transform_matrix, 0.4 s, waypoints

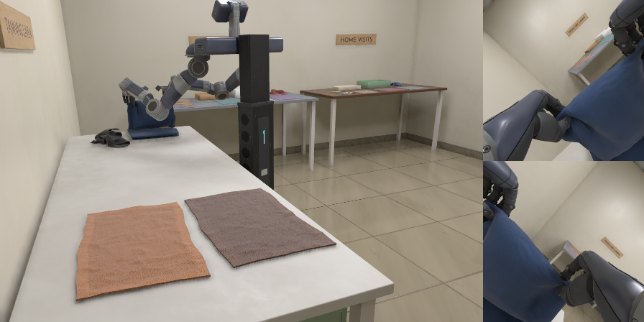R 565 126 994, 43 -17 -89, 88 -16 45, 3, tips 14 35 124, 22 52 126, 9 54 127, -13 48 122, -28 49 109. L 642 319 994, 43 -17 -89, -75 48 -46, 0, tips 22 -48 120, 21 -63 127, 4 -57 126, -13 -51 121, -28 -53 109. Base. Camera -1526 1370 1301, 72 -64 -28, -67 -74 -3
right matrix: 0.218 0.876 0.430 0.565 0.973 -0.161 -0.165 0.126 -0.076 0.455 -0.887 0.994; gripper: 0.003; thumb: 0.014 0.035 0.124; index: 0.022 0.052 0.126; middle: 0.009 0.054 0.127; ring: -0.013 0.048 0.122; little: -0.028 0.049 0.109
left matrix: -0.505 -0.749 0.429 0.642 -0.859 0.482 -0.171 0.319 -0.078 -0.455 -0.887 0.994; gripper: 0.000; thumb: 0.022 -0.048 0.120; index: 0.021 -0.063 0.127; middle: 0.004 -0.057 0.126; ring: -0.013 -0.051 0.121; little: -0.028 -0.053 0.109
base: 0.000 0.000 0.000

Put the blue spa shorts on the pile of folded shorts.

right matrix: 0.235 0.798 0.555 0.466 0.966 -0.129 -0.224 0.163 -0.108 0.589 -0.801 0.906; gripper: 0.000; thumb: 0.021 0.078 0.100; index: 0.018 0.024 0.112; middle: 0.005 0.039 0.118; ring: -0.012 0.047 0.121
left matrix: -0.492 -0.669 0.557 0.543 -0.865 0.451 -0.222 0.359 -0.103 -0.591 -0.800 0.907; thumb: 0.021 -0.076 0.103; index: 0.019 -0.034 0.115; middle: 0.005 -0.045 0.119; ring: -0.013 -0.050 0.121; little: -0.027 -0.053 0.109
